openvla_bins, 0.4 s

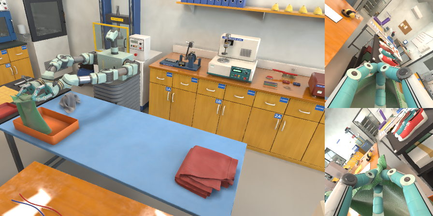R -888 -73 1386, -35 55 -76, -24 73 64, 5, tips 0 -8 146, 7 7 146, -12 5 143. L -743 -59 1294, -53 50 -68, -22 -86 -46, 0, tips 0 3 146, 3 -7 147, -13 -3 141. Base. Camera 940, 5 -87 -50

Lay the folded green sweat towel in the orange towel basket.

129 129 131 130 128 128 63 128 128 128 128 128 128 128 128 128 129 128 131 130 128 127 76 128 128 128 128 128 128 128 128 128 128 128 128
